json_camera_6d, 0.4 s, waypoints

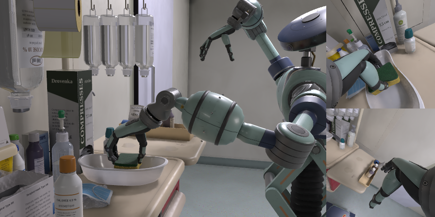R 218 -203 1411, -1 99 16, -97 -5 24, 96, tips 15 -12 123, 21 106 124, 4 106 125, -13 107 122. L -102 139 990, -8 93 35, 99 13 -10, 51, tips 15 -12 124, 21 -78 125, 4 -78 125, -13 -75 122. Camera 1346, 1 -99 -16
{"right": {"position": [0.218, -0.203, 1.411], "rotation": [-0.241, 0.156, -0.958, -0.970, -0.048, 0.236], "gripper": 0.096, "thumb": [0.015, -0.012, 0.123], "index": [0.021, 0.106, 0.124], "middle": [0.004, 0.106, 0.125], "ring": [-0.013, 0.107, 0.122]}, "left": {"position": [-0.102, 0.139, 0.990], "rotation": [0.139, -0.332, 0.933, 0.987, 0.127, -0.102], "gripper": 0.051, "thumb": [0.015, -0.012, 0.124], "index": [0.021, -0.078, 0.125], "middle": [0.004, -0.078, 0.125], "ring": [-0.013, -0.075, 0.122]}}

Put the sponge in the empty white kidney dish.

{"right": {"position": [0.217, -0.203, 1.412], "rotation": [-0.241, 0.156, -0.958, -0.971, -0.049, 0.236], "gripper": 0.096, "thumb": [0.015, -0.012, 0.123], "index": [0.021, 0.106, 0.124], "middle": [0.004, 0.106, 0.125], "ring": [-0.013, 0.107, 0.122]}, "left": {"position": [-0.102, 0.164, 0.995], "rotation": [0.139, -0.332, 0.933, 0.987, 0.127, -0.102], "gripper": 0.036, "thumb": [0.015, -0.016, 0.124], "index": [0.021, -0.077, 0.125], "middle": [0.004, -0.077, 0.125], "ring": [-0.013, -0.073, 0.122]}}
